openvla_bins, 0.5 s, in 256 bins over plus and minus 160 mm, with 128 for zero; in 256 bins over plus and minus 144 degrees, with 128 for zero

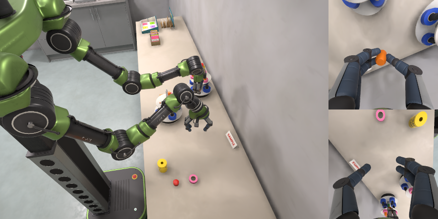R 164 91 960, 7 68 73, -98 -8 16, 57, tips 0 -37 145, 12 36 146, -12 36 146. L 214 -119 1207, 11 70 70, 48 -66 58, 10, tips 0 12 143, 12 -14 146, -12 -15 146. Base. Camera 1044, -7 -68 -73

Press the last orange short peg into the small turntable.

128 128 128 128 128 128 114 128 128 128 128 128 128 128 128 128 39 112 109 128 130 130 0 128 128 128 128 128 128 128 128 128 128 128 128
